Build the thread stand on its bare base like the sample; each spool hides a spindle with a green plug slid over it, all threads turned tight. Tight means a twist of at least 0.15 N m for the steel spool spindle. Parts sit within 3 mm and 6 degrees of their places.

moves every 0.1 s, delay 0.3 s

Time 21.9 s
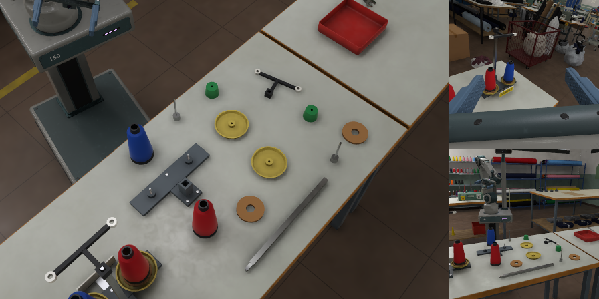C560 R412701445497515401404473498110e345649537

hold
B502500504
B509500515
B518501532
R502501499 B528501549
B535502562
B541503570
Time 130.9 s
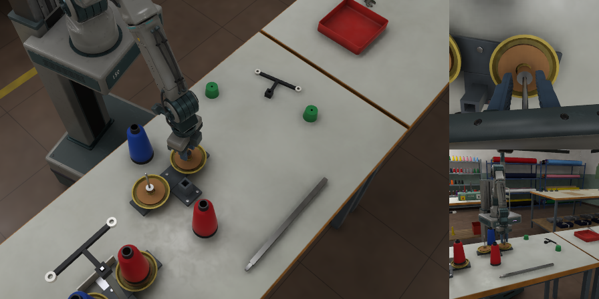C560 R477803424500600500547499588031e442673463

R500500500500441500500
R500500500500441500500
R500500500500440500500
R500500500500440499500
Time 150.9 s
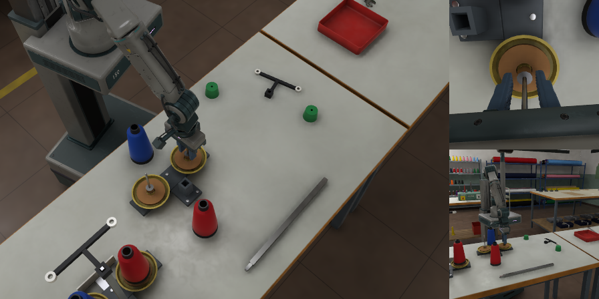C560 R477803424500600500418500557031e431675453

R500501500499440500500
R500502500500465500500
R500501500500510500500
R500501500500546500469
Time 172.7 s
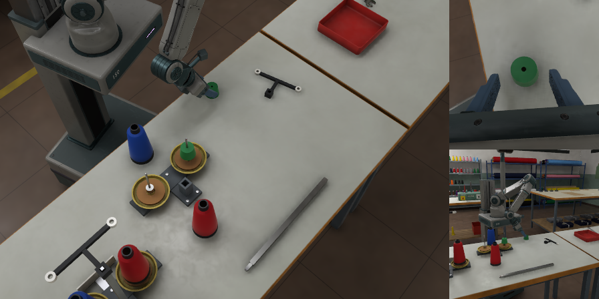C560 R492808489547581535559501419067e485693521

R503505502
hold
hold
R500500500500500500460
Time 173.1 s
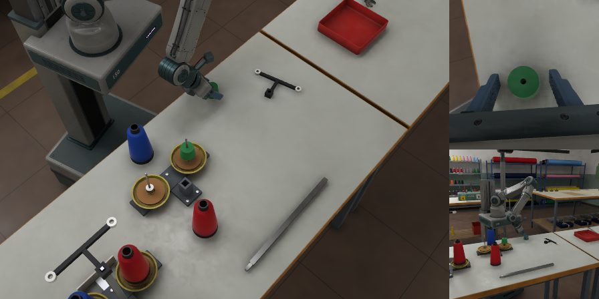C560 R495814491547581535559501419067e488698522

R500500500500500500460
R500500500500500500460
R500500500500500500490
R500500500500500500490
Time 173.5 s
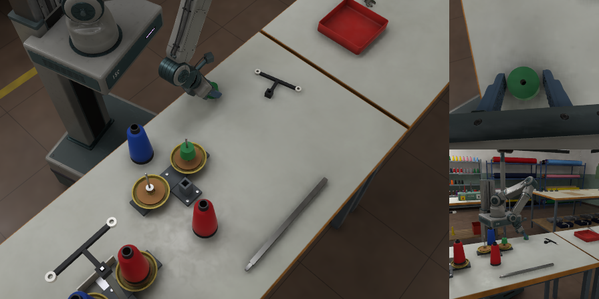C560 R495814491547581535559501419050e488698522

R500500500500500500490
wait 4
R500493500e498496504
R500485498500501500500
R499474489500505500500
R498466477500511500500
R498460460500519500500e478466491
R498458449500526500500e477468490
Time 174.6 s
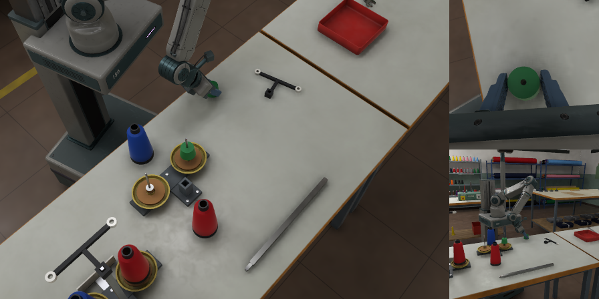C560 R496813491547581535559501419044e487696523

R497458442500529500500e476470490
R496459441500530500500e476471491
R493462439499530500500e478476493
R489465438499530500500e482481493
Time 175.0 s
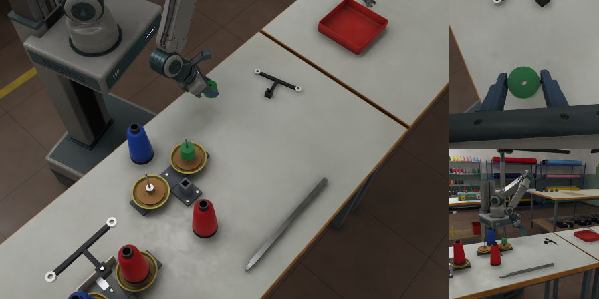C560 R495797477554581523538501408044e479683520

R482470437499530500500e487488490
R476476436499530500500e493494486
R470483437500530500500e499500481
R465489437500530500500e503505477
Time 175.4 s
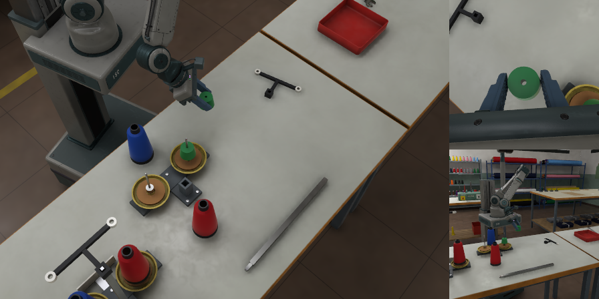C560 R492781453558581499498501400044e470673517

R460495439499528500500e506509472
R458500442499527500500e507512468
R457505446499525500500e507515466
R458507451500523500500e505516465
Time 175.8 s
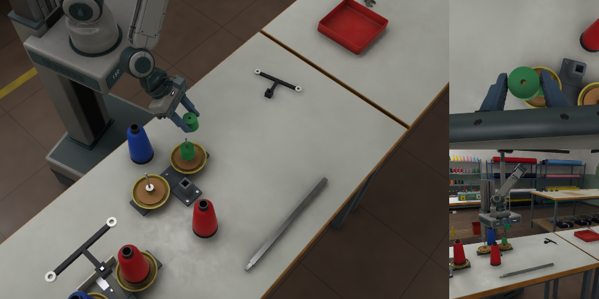C560 R480773427553581476457501410044e469672509

R462508459500518500500e504515469
R469507468500514500500e503513474
R479505479499510500500
R488503488499506500500
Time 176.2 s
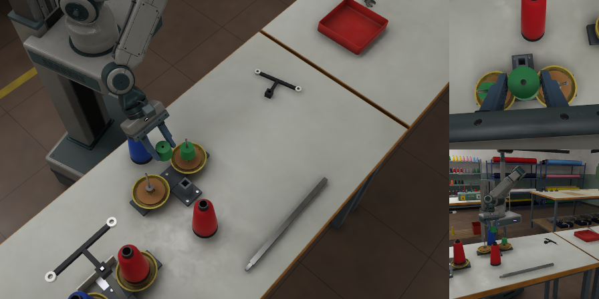C560 R463775405541581458429501430044e471678495

R494501495
R498501498500501501500
hold
R501500500
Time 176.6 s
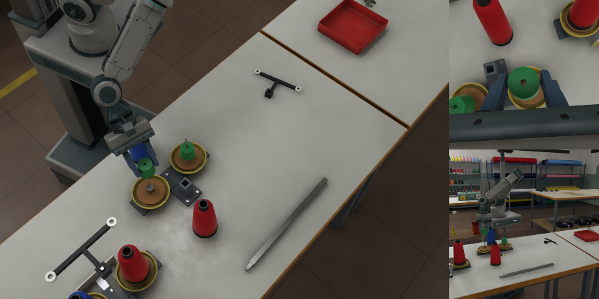C560 R454777396535581452419501442044e472682487

hold
R500501500
R500503501
R500505501
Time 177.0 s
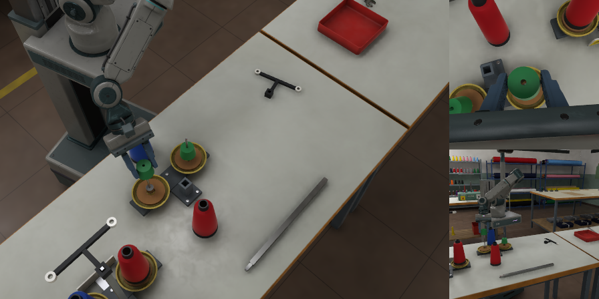C560 R453777395534581452418500443044e472682487

R500506501
R500506500
R500506500
R500506500
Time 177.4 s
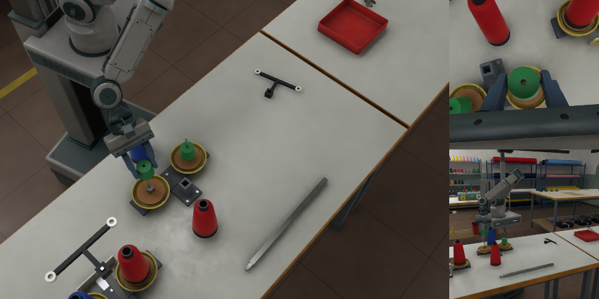C560 R453778395534581452418500442044e472683486

R500506500
R500506500
R500506500
hold
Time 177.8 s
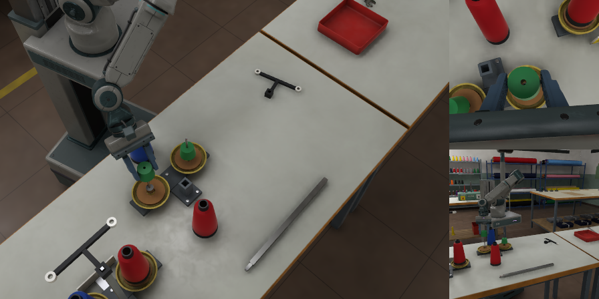C560 R453781395534581452418500442044e473684485

hold
hold
R500506500
R500513500
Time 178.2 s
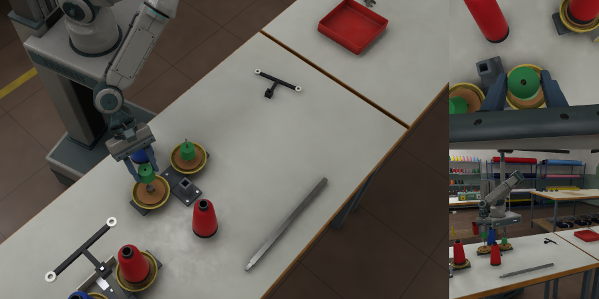C560 R453783395534581452418500442044e474686484

R500522500e509518490
R500528500e510524487
R500531500e510526486
R500529500e508524488
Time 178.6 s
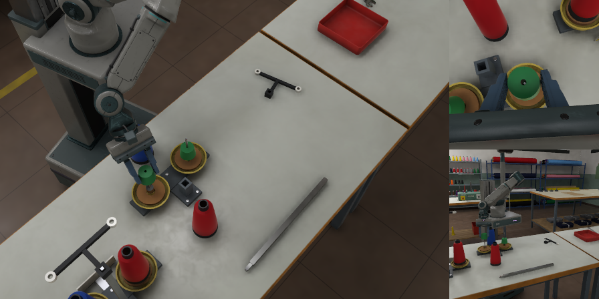C560 R453785395534581452418500442044e474687483

R500521500e506518491
R500513500
hold
hold
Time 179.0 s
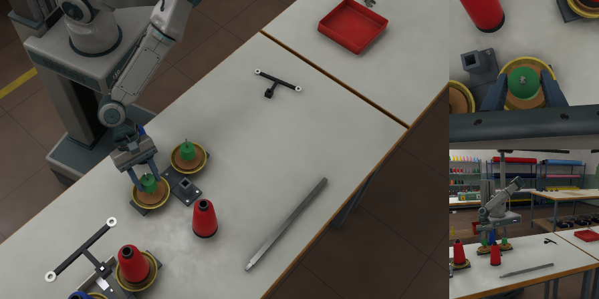C560 R453797395534581452418500442044e478697478

R500502500500500500518
hold
R500501500
hold
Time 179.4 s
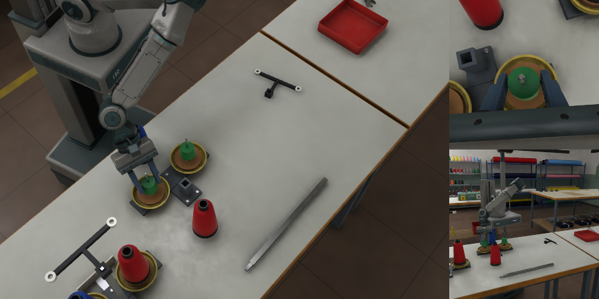C560 R453800395534581452418500442044e479699477

R499498501
R497496504
R495491508
R489482516
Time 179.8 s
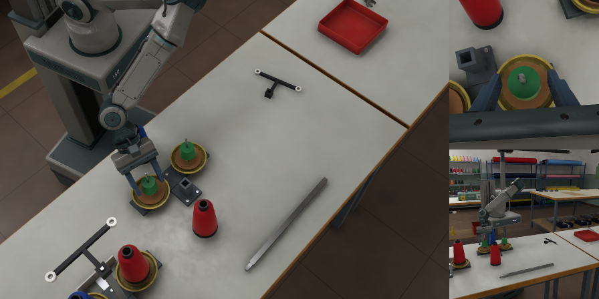C560 R453800395534581452418500442062e479700477

R486474521500500500503e492475516
R493464516e489468523
R507457505499500499503e487466527
R522456491498500498500e488470527
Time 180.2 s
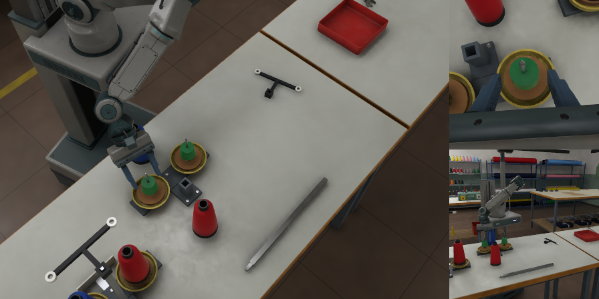C560 R451797398534581452418500442062e478696479

R533462481498499498505e492480521
R542474474498499498500e499494512
R547486470498499498504e506505504
R548498470498500498500e511515497
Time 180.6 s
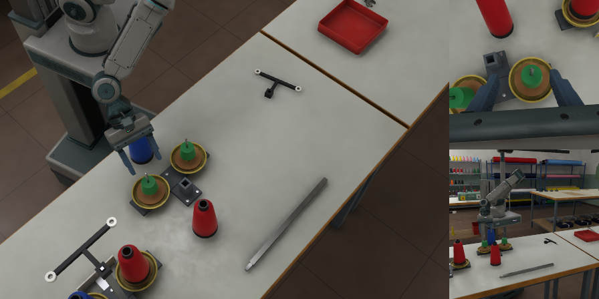C560 R454779400536579450418500442073e473683489

R545505471497500499500e513519493
R539509476e512520491
R531510481498499498500e510518491
R521508487
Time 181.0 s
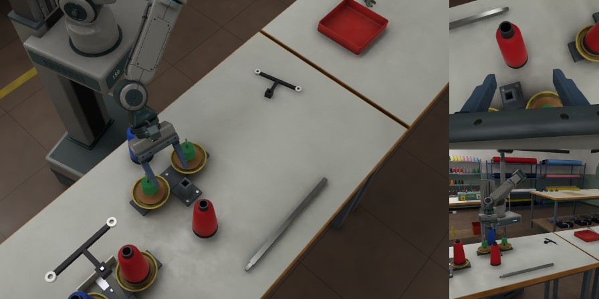C560 R470774390537578449419501441077e475684491

R512505492499500499500
R506502496
R502501499
hold
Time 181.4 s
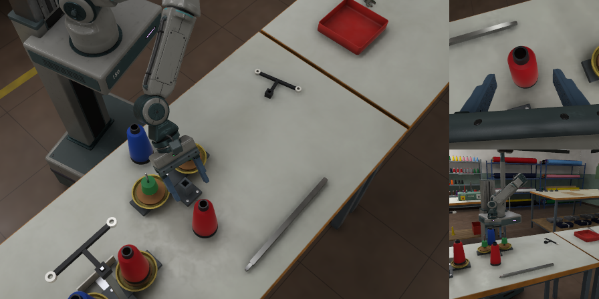C560 R484778381539576448419501441077e479691488

hold
hold
R502503498
R504507495
R508515489
